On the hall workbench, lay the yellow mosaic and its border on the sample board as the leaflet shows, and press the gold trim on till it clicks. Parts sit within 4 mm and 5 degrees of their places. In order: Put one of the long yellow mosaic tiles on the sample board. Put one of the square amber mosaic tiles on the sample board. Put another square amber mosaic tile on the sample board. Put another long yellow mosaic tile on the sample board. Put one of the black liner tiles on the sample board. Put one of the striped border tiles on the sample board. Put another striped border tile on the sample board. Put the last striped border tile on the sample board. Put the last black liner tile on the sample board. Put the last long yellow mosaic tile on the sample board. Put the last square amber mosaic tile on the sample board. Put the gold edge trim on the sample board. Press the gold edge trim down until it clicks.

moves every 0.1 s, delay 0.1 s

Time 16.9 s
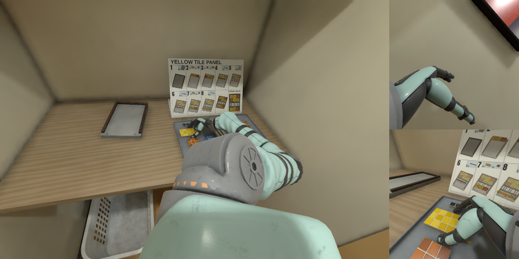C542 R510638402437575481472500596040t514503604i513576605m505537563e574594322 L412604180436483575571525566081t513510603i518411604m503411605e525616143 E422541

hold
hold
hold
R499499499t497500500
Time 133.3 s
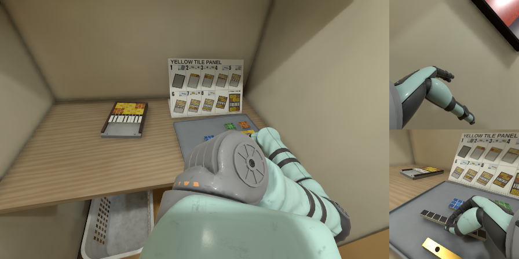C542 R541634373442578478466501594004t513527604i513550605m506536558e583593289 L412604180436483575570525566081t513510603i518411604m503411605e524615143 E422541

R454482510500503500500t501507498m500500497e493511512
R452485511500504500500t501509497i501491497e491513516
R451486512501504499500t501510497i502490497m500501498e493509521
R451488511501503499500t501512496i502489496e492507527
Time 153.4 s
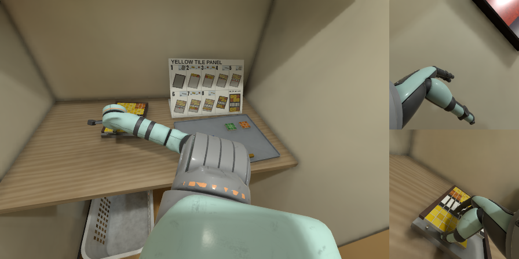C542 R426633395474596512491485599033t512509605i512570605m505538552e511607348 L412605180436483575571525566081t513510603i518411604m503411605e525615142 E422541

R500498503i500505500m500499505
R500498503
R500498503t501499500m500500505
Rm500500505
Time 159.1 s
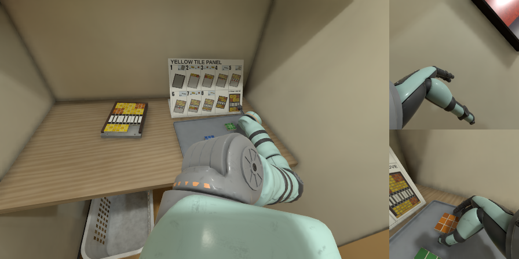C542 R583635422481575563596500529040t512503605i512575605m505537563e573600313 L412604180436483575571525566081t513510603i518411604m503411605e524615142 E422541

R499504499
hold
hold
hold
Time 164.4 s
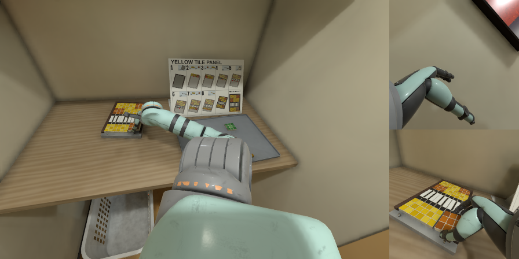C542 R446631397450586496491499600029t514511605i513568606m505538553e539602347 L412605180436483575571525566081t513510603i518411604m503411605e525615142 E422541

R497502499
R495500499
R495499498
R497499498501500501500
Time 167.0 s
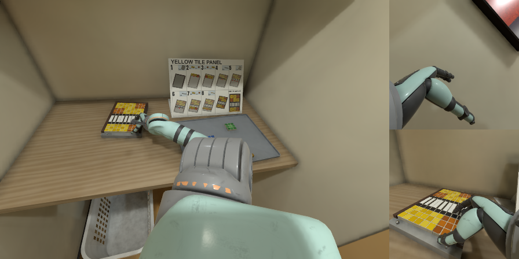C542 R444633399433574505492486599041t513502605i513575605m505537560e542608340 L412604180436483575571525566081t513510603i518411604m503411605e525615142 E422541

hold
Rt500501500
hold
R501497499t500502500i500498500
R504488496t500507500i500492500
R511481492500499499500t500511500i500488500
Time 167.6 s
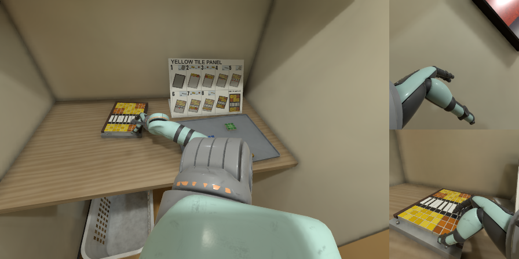C542 R445632398433574505492486599039t513503605i513574605m505537562e542608340 L412604180436483575571525566081t513510603i518411604m503411605e525615142 E422541

R527484489t500511500i500489500e530483498
R542489487499498499500t500509500i500490500e543479490
R548492486498497499500t500509500i500494500e546476485
R549493486t500499500e545473482
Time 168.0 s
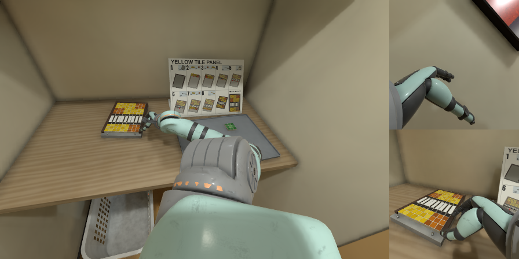C542 R459626394434575503489487599020t513516605i513560606m505537562e554602338 L412605180436483575571525566081t513510603i518411604m503411605e525615142 E422541

R548494486498498500500t500505499i501491498m500500499e544470480
R548494486498497499500t500503500i500499500m500499500
R548495486499497499500t500505499i500497499
R548497486499497499500t500501500i500503500m500500501
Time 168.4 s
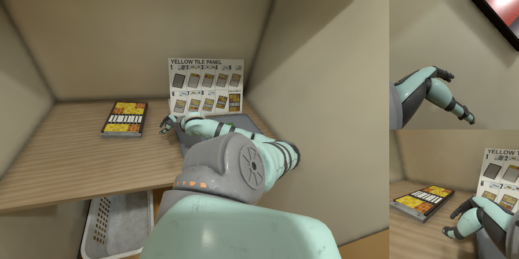C542 R480624387435576499486490598013t513520604i513555605m505536562e574588329 L412604180436483575571525566081t513510603i518411604m503411605e525615142 E422541

R548498486498498499500i500502500
R548499486498498499500e524458476
R547500487498498499500e519471470
R547500488498498499500e513507453
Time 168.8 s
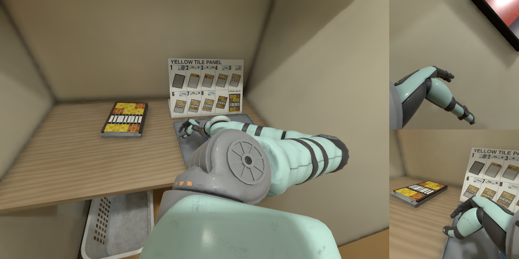C542 R502624381437577495482492598013t513521604i513557605m505537563e587571318 L412604180436483575570525566081t513510603i518411604m503411605e524616143 E422541

R546499488499497499500e507523446 Le501501502
R546498485499496500500e502518453
R546499486498497499500e497520457
R546500486498497499500e492524462
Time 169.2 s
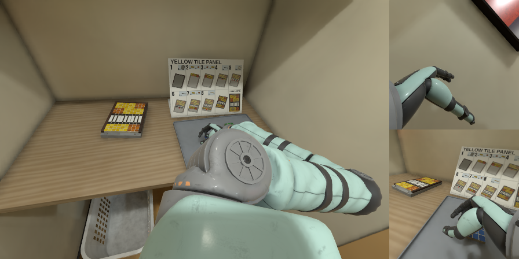C542 R524623375438578491479495598013t513521604i513557605m505537563e590575296 L412604180436483575571525566081t513510603i518411604m503411605e525615143 E422541

R546504486498497499500e493516470
R546507486498497499500e496506479
R546508487498497499500e494510485
R546508487498497499500e490518488
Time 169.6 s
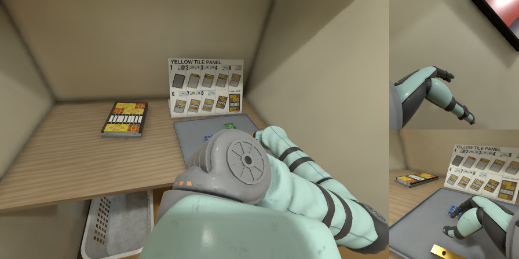C542 R545626369439578487476497597013t513521604i513557605m505537563e588582282 L412604180436483575570525566081t513510603i518411604m503411605e525616143 E422541

R542508487498497499500e492515494
R537508489498497498500e494511498
R528506492e495510501
R518504494e495510502
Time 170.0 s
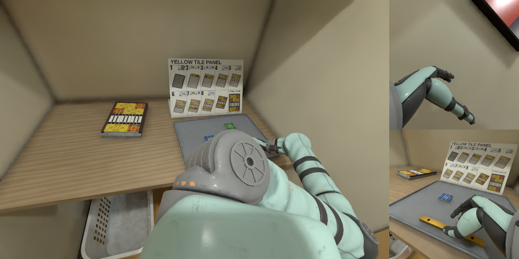C542 R563629364440578484472498596013t513521604i513557605m505537563e584588278 L412604180436483575571525566081t513510603i518411604m503411605e524616143 E422541

R509503497e497506502
R502501499e499502501
R500499500499499499500e500501502
hold
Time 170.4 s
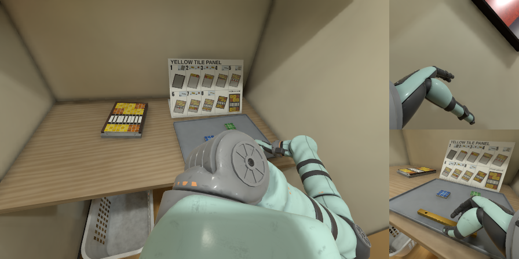C542 R567630362440578483472499596013t513521604i513557605m505537563e583591279 L411604180436483575571525566081t513510603i518411604m503411605e524616143 E422541

hold
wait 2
R498499500
hold
R498499501
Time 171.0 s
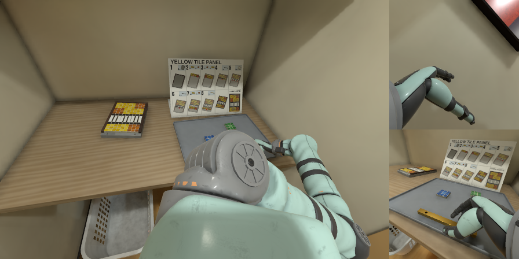C542 R567630363441579482471500596013t513521604i513557605m505537563e583591279 L412604180436483575570525566081t513510603i518411604m503411605e524616143 E422541

hold
R499499500
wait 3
R499499500
hold
hold
R494502502
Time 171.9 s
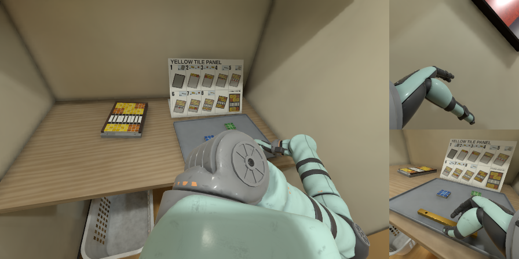C542 R567630363441579482471500596013t513521604i513557605m505537563e583591279 L412604180436483575571525566081t513510603i518411604m503411605e524616143 E422541

R488505505t500504500i500497500m500500499
R486506506t500502500i499500500
R487507505t500503500i500499500
R491508504t500507499i501494499m500500499
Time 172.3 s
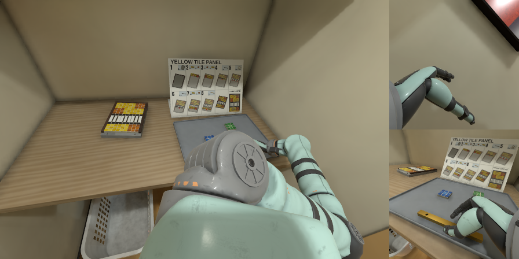C542 R563632364441579482471500596011t513523604i513556605m505537562e582593280 L412604180436483575571525566081t513510603i518411604m503411605e524616143 E422541

R495509502t500501500i500499500m500500501
R497507500t500505499i500495499m500500499
R499504500t499496501i499503501m500500501
R499502500
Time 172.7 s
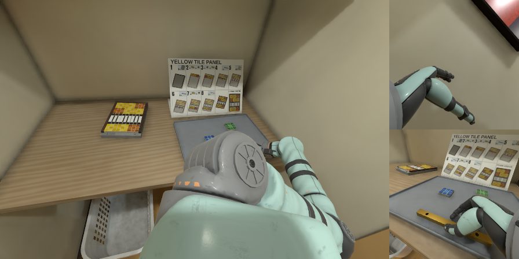C542 R561636365441578482471500596006t513526604i513553605m505536562e580595281 L412604180436483575571525566081t513510603i518411604m503411605e525616143 E422541

Rt499495501
Rt500498500i500501500
hold
Rt500505500i500496500
R500499500t500506500i500495500
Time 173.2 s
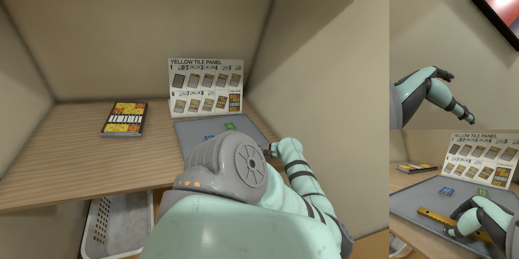C542 R561637365441579482471500596011t513523605i513556605m505536563e580596281 L412604180436483575571525566081t513510603i518411604m503411605e525616143 E422541

Rt500506500i500495500
Rt500506500i501494500
Rt500502499i500498499
Rt501507498i501494498m500500499
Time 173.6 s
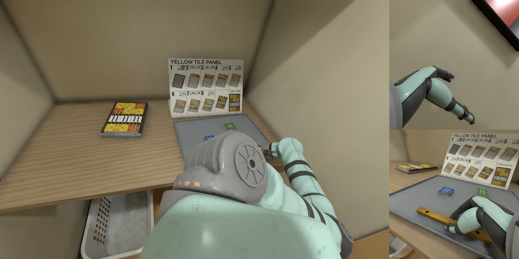C542 R561637365441579482471500596004t513528605i513551606m505536563e580596281 L412604180436483575571525566081t513510603i518411604m503411605e524616143 E422541

Rt501512496i502489496m500500497
Rt501514495i502486495
R499497500m500500497
R498490500t501514495m500500497
R495483501
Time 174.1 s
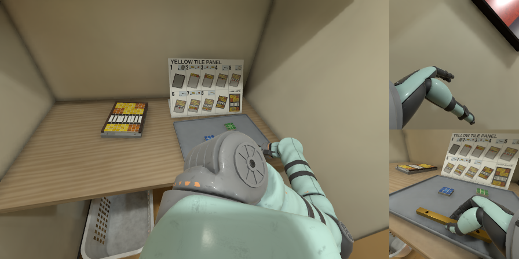C542 R561637365441579482471500596002t512529604i513550605m505537560e580596281 L412604180436483575571525566081t513510603i518411604m503411605e525616143 E422541

R479481503500501500500t502513496m500500497
R460481506501502501500
R451484507501503501500e496506500
R448487508501503500500m500500498e495508504
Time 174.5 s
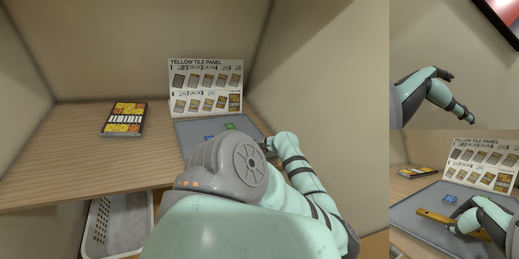C542 R551630367440579483472499596002t512529604i513550605m505537556e581594280 L412604180436483575570525566081t513510603i518411604m503411605e524616143 E422541

R448488508501502500500e495509508
R449489508501502501500e494511512
R448492508501502501500m500501498e492514516
R447494508501502501500
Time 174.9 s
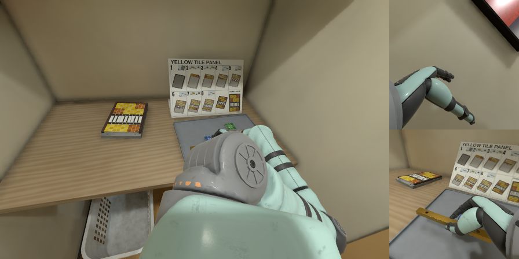C542 R532626370440579486476499597002t512529604i513550605m506537555e579598284 L412605180436483575570525566081t513510603i518411604m503411605e525616143 E422541

R447496508502503501500
R448497508502503500500e481522523
R447498508501502500500e481519528
R447499508501502500500e481515531
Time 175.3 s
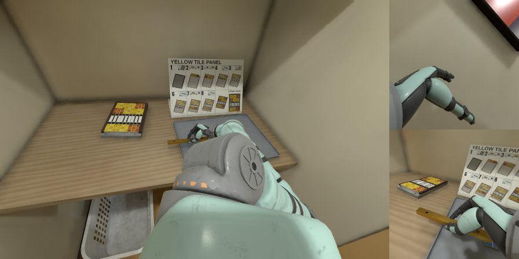C542 R506624375439579491480496598003t513529604i513550605m506538553e573606294 L412604180436483575571525566081t513510603i518411604m503411605e525616143 E422541

R448499507501503500500
R448498507501503500500
R447498508501502500500
R447500508501502500500
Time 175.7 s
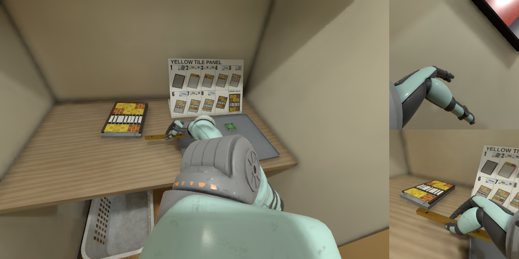C542 R482624378438579494484495599003t513529604i513550605m506538553e561614307 L412605180436483575571525566081t513510603i518411604m503411605e525616143 E422541

R448503507501503500500e451521517
R449505507502503500500e449519512
R449507507502502500500e450515510
R450507507501502500500e452510509
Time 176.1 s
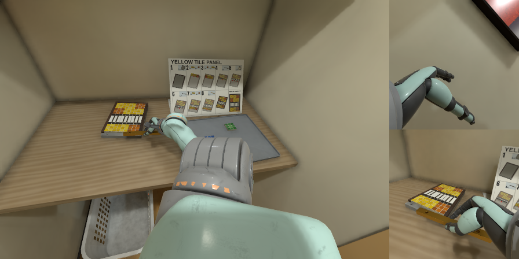C542 R459626382438578498488493599003t513529604i513550605m506538553e541623316 L412605180436483575571525566081t513510603i518411604m503411605e525616143 E422541

R454507506501502500500e456506507
R460506505501502500500e463504505
R470505504
R480503502501501500500
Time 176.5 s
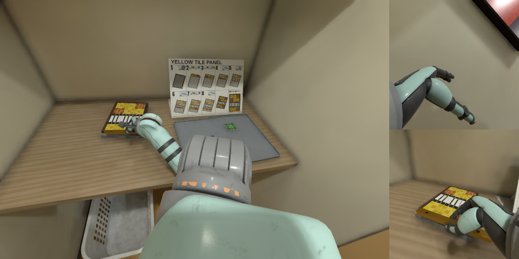C542 R438629386438578501491492599003t513529604i513550605m506538553e521626319 L412605180436483575571525566081t513510603i518411604m503411605e525616143 E422541

R491500500
R498499499
hold
hold
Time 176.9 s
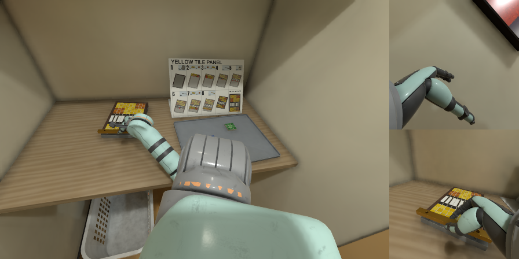C542 R433630387438578502492491599003t513529604i513550605m506538553e516626320 L412604180436483575571525566081t513510603i518411604m503411605e525616143 E422541

hold
hold
R502498499
hold
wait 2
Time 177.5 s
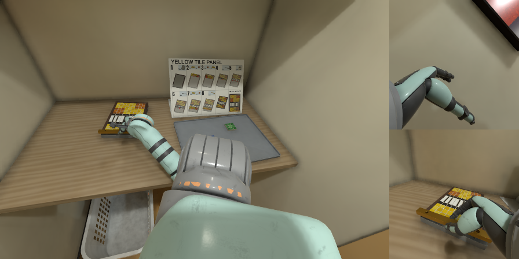C542 R433630386438578502492491599003t513529604i513550605m506538553e517626320 L412604180436483575571525566081t513510603i518411604m503411605e525616143 E422541

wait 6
R501501499500502500500
R500503499501503501500
R500503500
R500503500501501500500
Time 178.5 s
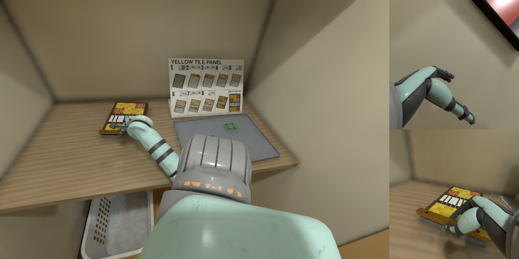C542 R433631386437578504494490599003t513529604i513550605m506538553e516627318 L412604180436483575571525566081t513510603i518411604m503411605e525616143 E422541

R501502501
hold
R500499501
R500498502
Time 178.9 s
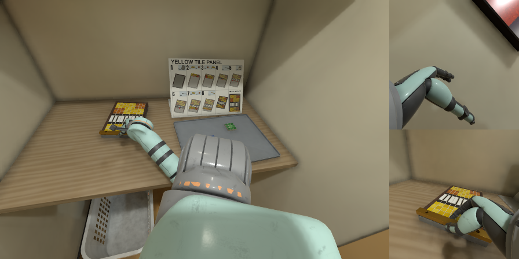C542 R433632387437578505495490599003t513529604i513550605m506538553e516627318 L412604180436483575571525566081t513510603i518411604m503411605e525616143 E422541

R500498502
R500498502
hold
hold
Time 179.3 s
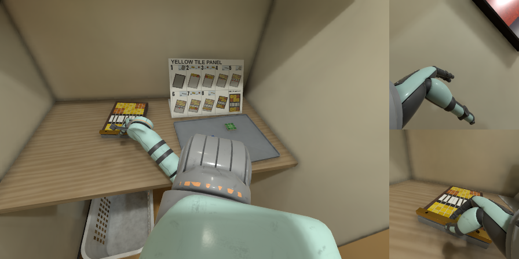C542 R433632388437578505495490599003t512529605i513550605m506538553e516627319 L412605180436483575571525566081t513510603i518411604m503411605e525616143 E422541

hold
Rt502511497i502490497
Rt501504499i501497499
R501499500t500499500i500501500
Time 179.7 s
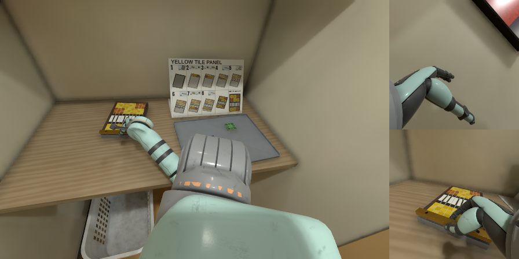C542 R433632388437578505495490599003t513528605i513550605m506538553e516627319 L412604180436483575571525566081t513510603i518411604m503411605e525616143 E422541

Rt500499500
Rt500498500i499502500
Rt500498500i499502500
Rt500494500i499506500m500500501
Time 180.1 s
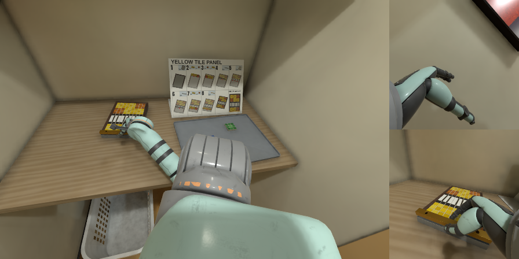C542 R433632388437578505495490599007t512526605i513552605m506538553e516627319 L412605180436483575571525566081t513510603i518411604m503411605e525616143 E422541

Ri499508500m500501503
Ri500508500m500500504
Ri500506500m500499507
Ri500503500
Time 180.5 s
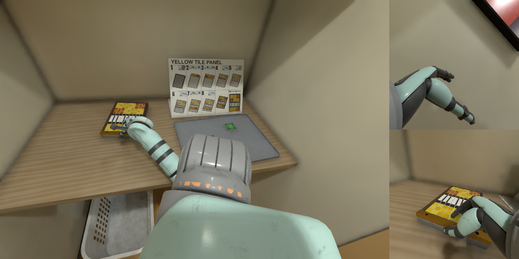C542 R433632388438578505495490599016t512521605i513560605m506538556e516627319 L412604180436483575571525566081t513510603i518411604m503411605e525616143 E422541

Ri500498500m500499504
R500498499m500500502
hold
R500497498
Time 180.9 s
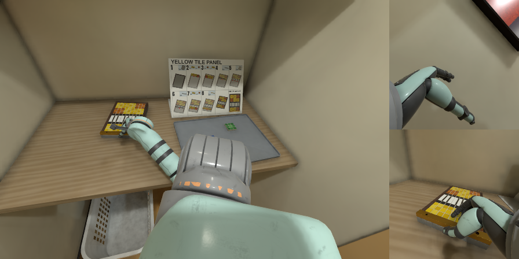C542 R433632388437578505495490599015t512520605i513559605m506537561e516627319 L412604180436483575571525566081t513510603i518411604m503411605e525616143 E422541

R500494498
R501492499m500500501
R501492497497499500500
R501493494495498500500
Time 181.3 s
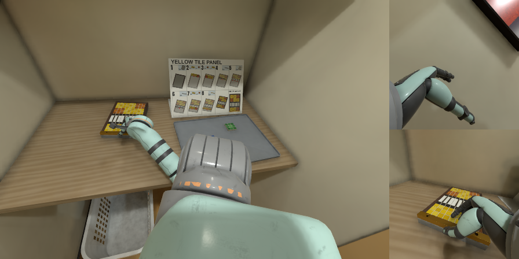C542 R433630387437578504495490599015t512520605i513559605m506537562e516627319 L412604180436483575571525566081t513510603i518411604m503411605e525616143 E422541

R501495491494498499500
R501497491493498499500
R501498494
hold
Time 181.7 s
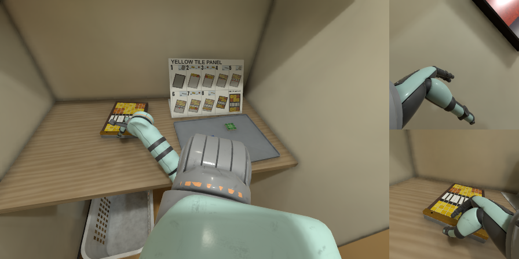C542 R433629384438578495492500600015t512520605i513559605m506537562e515627319 L412604180436483575571525566081t513510603i518411604m503411605e525616143 E422541

hold
hold
R500502499499499500500
R500505498
R500505498
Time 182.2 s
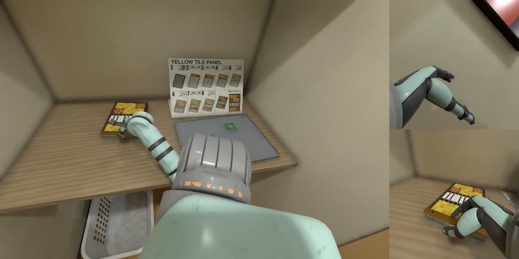C542 R433630383438578494491501600015t512520605i513559605m506537562e515627319 L412604180436483575571525566081t513510603i518411604m503411605e525616143 E422541

R500505499
R500506500
R500508500
R500510500
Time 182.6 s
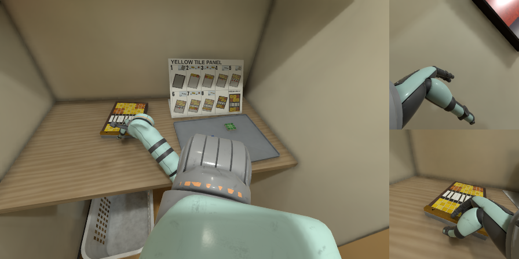C542 R433632383438578495491500600015t512520605i514558605m506537562e515627319 L412605180436483575571525566081t513510603i518411604m503411605e525616143 E422541

R499511500
R499511500i498499500
hold
hold
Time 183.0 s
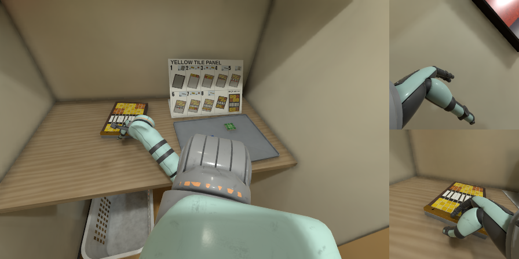C542 R433632384437578496491499600016t512520605i514559605m506537562e516627319 L412605180436483575570525566081t513510603i518411604m503411605e524616144 E422541

R502500502t501494500i497505501
R507490504497501499500t501488499i496513500
R522484509496503500500t500484499i496520499
R536482512495504500500i500512499
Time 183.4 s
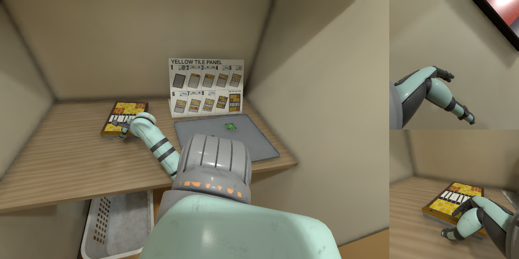C542 R435630384438578495492500600023t513515605i512565606m506537562e517627319 L412605180436483575571525566081t513510603i518411604m503411605e525616143 E422541

R542483513495504500500t500493500
R544484513495504500500i502499500
R542484514496504500500
R542484515496504500500
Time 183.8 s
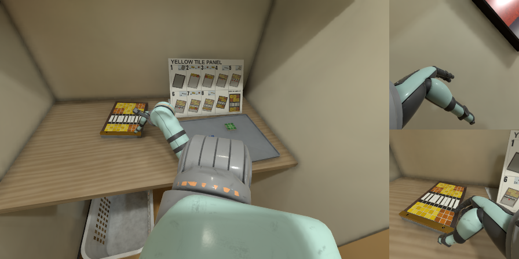C542 R452624389437577493498508600041t513503604i512576605m506537563e525625322 L412604180436483575571525566081t513510603i518411604m503411605e525616143 E422541

R542485514495504500500
R541485514495505500500
R538486512496504500500
R533488510497503500500
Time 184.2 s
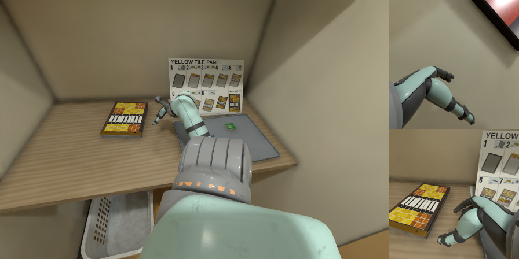C542 R473616396436576492505515599041t513503604i513576605m506537562e536620326 L412604180436483575571525566081t513510603i518411604m503411605e525616143 E422541

R524491508497503500500
R516494505
R508496503
hold
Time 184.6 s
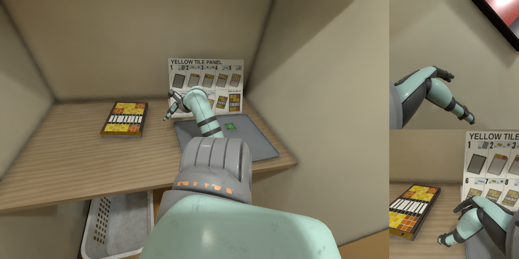C542 R483613400436576491508519598041t513503604i513576605m506537563e543617328 L412604180436483575571525566081t513510603i518411604m503411605e525616143 E422541

R500498499
hold
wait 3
R498498499
hold
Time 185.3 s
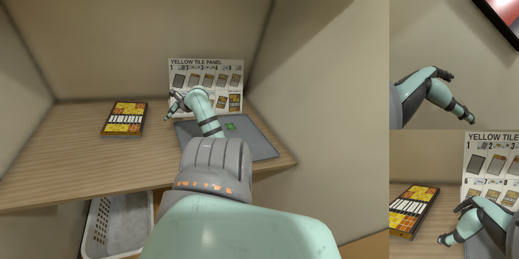C542 R483613400436576491508519598041t513503604i513576605m506537562e543616328 L412604180436483575571525566081t513510603i518411604m503411605e525616143 E422541

hold
R500499500
hold
hold
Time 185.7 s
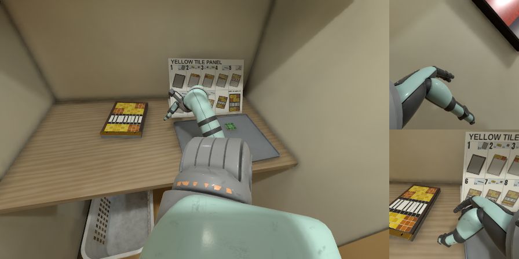C542 R483613400436576491508519598041t513503604i513576605m506537563e543616328 L412604180436483575571525566081t513510603i518411604m503411605e525616143 E422541

hold
hold
hold
hold
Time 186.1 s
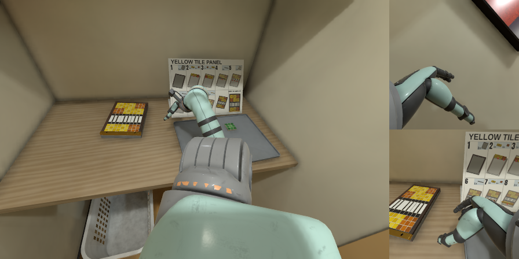C542 R483613400436576491508519598041t513503604i513576605m506537563e543616328 L412604180436483575571525566081t513510603i518411604m503411605e525616143 E422541

done
